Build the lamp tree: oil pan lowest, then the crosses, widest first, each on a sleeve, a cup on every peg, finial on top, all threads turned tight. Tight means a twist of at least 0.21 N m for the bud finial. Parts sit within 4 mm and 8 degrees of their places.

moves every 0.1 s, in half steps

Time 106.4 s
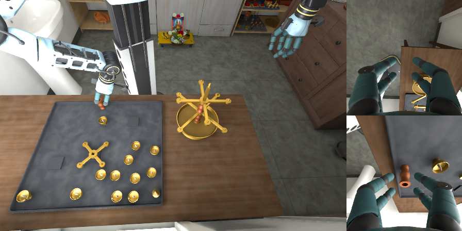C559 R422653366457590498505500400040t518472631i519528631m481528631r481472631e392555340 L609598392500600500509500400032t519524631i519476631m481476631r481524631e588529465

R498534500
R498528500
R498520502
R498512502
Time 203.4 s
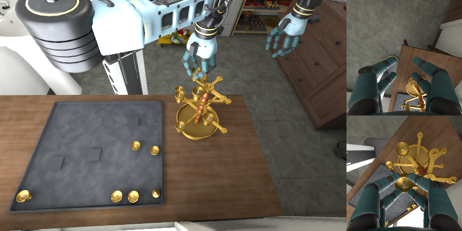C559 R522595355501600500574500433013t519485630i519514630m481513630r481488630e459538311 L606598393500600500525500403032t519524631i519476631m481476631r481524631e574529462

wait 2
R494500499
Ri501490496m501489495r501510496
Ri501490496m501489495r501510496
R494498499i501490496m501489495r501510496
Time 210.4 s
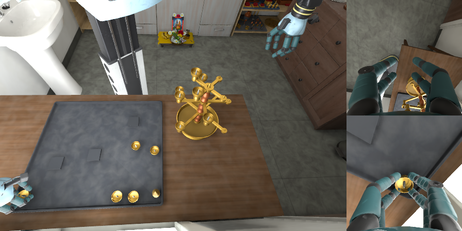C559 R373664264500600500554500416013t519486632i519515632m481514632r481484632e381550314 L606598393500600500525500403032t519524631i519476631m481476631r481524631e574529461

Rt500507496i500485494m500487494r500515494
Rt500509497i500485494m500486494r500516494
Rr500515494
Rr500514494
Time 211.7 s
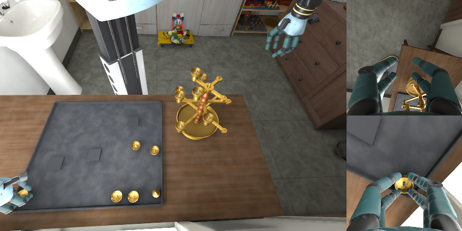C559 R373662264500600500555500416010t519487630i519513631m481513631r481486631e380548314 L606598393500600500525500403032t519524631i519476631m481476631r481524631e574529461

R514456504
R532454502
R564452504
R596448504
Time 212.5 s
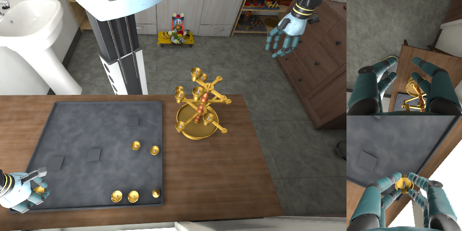C559 R400646265500600500555500417010t519487630i519513631m481513631r481486631e375539316 L606598393500600500525500403032t519524631i519476631m481476631r481524631e574529461

R674442513500496498500
R673442517500496498500
R674440523
R674438527500496500500e563510459
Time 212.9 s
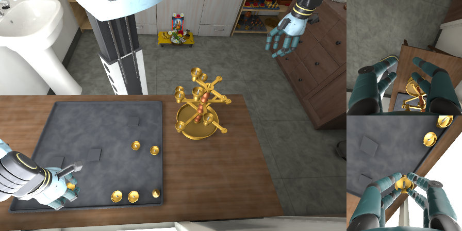C559 R428637268500600500557500418010t519487630i519513631m481513631r481486631e380541312 L606598393500600500525500403032t519524631i519476631m481476631r481524631e574529461

R672438531500496500500
R671436535498494500500
R669436537
R669436537500496500500
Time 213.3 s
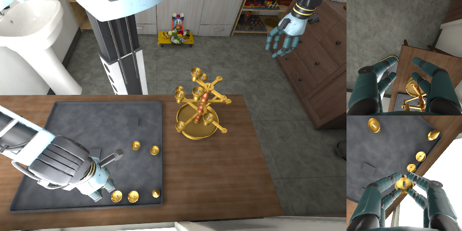C559 R455628272500600500559500419010t519487630i519513631m481513631r481486631e393542305 L606598393500600500525500403032t519524631i519476631m481476631r481524631e574529462

R669436537500496500500
R667436536500496498500
R657442535500496498500e627500479
R641446531e618492488
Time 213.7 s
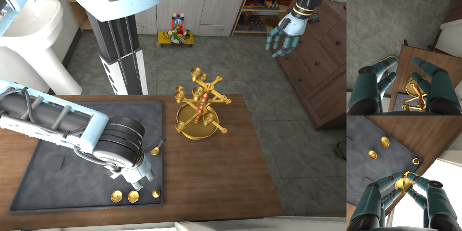C559 R482618278500600500561500421010t519487630i519513631m481513631r481486631e411544300 L606598393500600500525500403032t519524631i519476631m481476631r481524631e574529462

R612458526
R582468520
R549480512
hold
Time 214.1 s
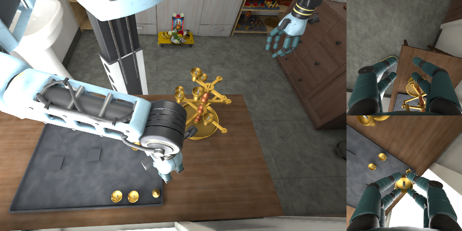C559 R498612281500600500561501421010t519487630i519513631m481513631r481486631e425543300 L606598393500600500525500403032t519524631i519476631m481476631r481524631e574529462

R508494503
hold
hold
hold
hold
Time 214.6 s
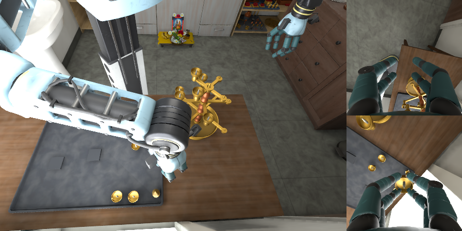C559 R499612281500600500561500421010t519487630i519513631m481513631r481486631e426542300 L606598393500600500525500403032t519524631i519476631m481476631r481524631e574529462

hold
R496500500
R494500499
hold
hold
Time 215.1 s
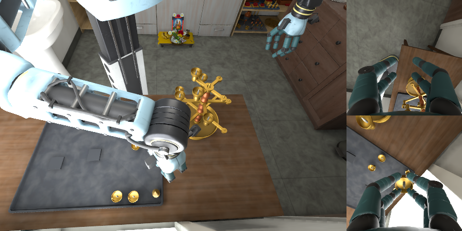C559 R499612281500600500561500421010t519487630i519513631m481513631r481486631e425543300 L606598393500600500525500403032t519524631i519476631m481476631r481524631e574529462

hold
R498500502 B500500501
B504504511
Rt499506498i501486494m501487495r501513495 B509510528
B514515543
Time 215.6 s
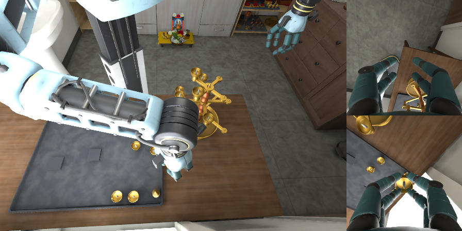C559 R506612283501600500564500423010t519487631i519513631m481513631r481486631e433543299 L608597398501600500529500404032t519524631i519476631m481476631r481524631e575529466

B516516549
Rt499507497i501486493m501487494r501514494 B514515544
Ri501486494m501487494r501514494 B509510529
Ri501486494m501487494r501514494
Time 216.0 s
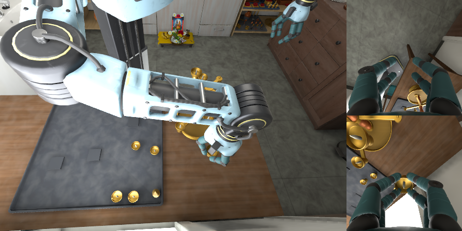C559 R534612292499600500573501432010t519487631i519512631m481513631r481486631e457543298 L621599419499600500541500409032t519524631i519476631m481476631r481524631e576529482

Ri501487494m501487494r501514494
Ri501487494m501487494r501514494
Ri501487495m501487495r501514495
Ri501487494m501488495r501514494
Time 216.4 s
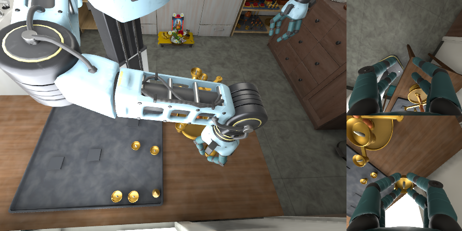C559 R531612291500600500573500432010t519487630i519513631m481513630r481486631e456543297 L618597419500600500541500409032t519524631i519476631m481476631r481524631e576529482

hold
hold
hold
hold
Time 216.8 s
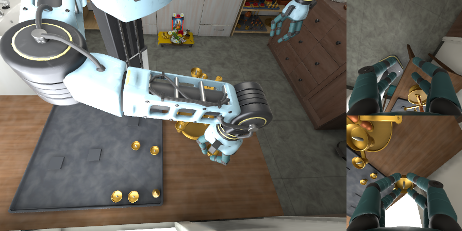C559 R533612292500600500574500432010t519487630i519513631m481513631r481486631e457543298 L620598419500600500541500409032t519524631i519476631m481476631r481524631e576529482

hold
hold
hold
hold
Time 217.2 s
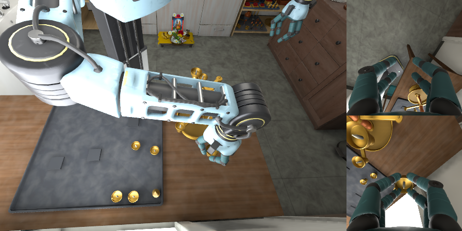C559 R532612291500600500573500432010t519487630i519513630m481513631r481486631e457543298 L620598419500600500541500409032t519524631i519476631m481476631r481524631e576529482

R515500512
R533502524
R563508544
R587516561
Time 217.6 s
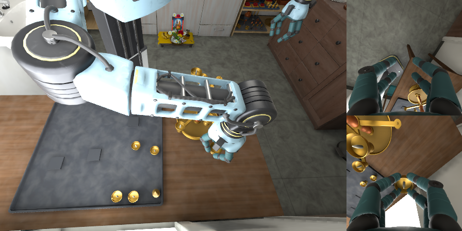C559 R537612294500600500574500432010t519487630i519513630m481513631r481486631e461543299 L619598419500600500541500409032t519524631i519476631m481476631r481524631e576529482

R606524585
R610530604
R589536612e595518564
R557540610
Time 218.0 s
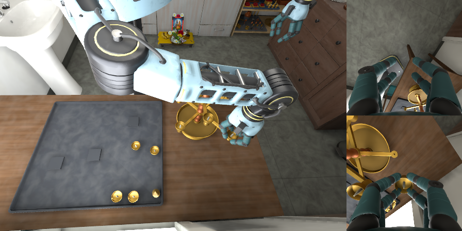C559 R554617309499600501574501432010t519487630i519513630m481513631r481486631e478547308 L620598419500600500541500409032t519524631i519476631m481476631r481524631e576529482

R521540591
R496536570
R487524541500498498500
hold
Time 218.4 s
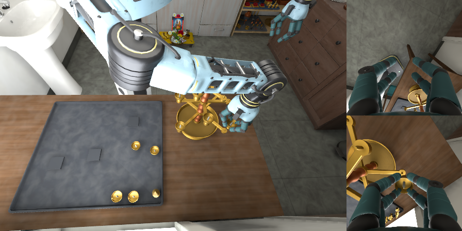C559 R556623321500600500574500432010t519487630i519513630m481513631r481486631e482550312 L620598419500600500541500409032t519524631i519476631m481476631r481524631e576529482

R493504507
hold
hold
hold
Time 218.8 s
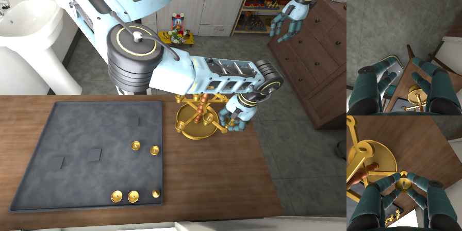C559 R556624322500600500574500433010t519487630i519513630m481513631r481486631e482550311 L620598419500600500541500409032t519524631i519476631m481476631r481524631e576530482

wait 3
R496498498
hold
hold
R496514500
R494528499500500502500
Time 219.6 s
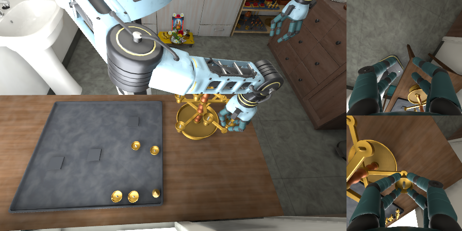C559 R556624322500600500574500433010t519487630i519513630m481513631r481486631e482550311 L620598419500600500541500409032t519524631i519476631m481476631r481524631e576530482

R494534499
R496530498
R498524500
R498520502
